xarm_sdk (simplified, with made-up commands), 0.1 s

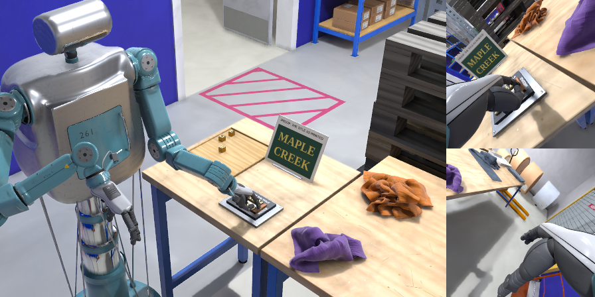R 447 -166 279, 0 0 -100, 100 0 0, 96, tips 15 -12 123, 21 106 124, 4 106 125. L 438 313 40, 3 -7 -100, -1 -100 7, 0, tips 33 -78 94, 30 -116 119, 5 -40 64. Base. Camera 1453 -781 1274, -60 59 -54, 71 71 -1
right.set_servo_cartesian([447.2, -166.1, 278.9, 179.9, -0.1, 90.0])
right.set_gripper_position(850)
right.move_thumb(15.0, -12.0, 123.1)
right.move_index(21.2, 105.6, 124.3)
right.move_middle(4.0, 106.3, 125.3)
left.set_servo_cartesian([437.5, 313.1, 39.6, 176.1, -1.6, -0.3])
left.set_gripper_position(0)
left.move_thumb(32.5, -78.1, 94.2)
left.move_index(29.7, -116.1, 118.9)
left.move_middle(5.3, -40.3, 63.8)
base.move(0.0, 0.0, 0.0)

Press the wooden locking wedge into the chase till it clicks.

right.set_servo_cartesian([448.7, -164.5, 278.8, 180.0, 0.0, 90.0])
left.set_servo_cartesian([434.2, 311.7, 25.6, 172.3, 0.1, -0.2])
left.set_gripper_position(4)
left.move_thumb(32.5, -77.8, 93.9)
left.move_index(27.7, -99.1, 124.9)
left.move_middle(5.3, -40.3, 63.7)
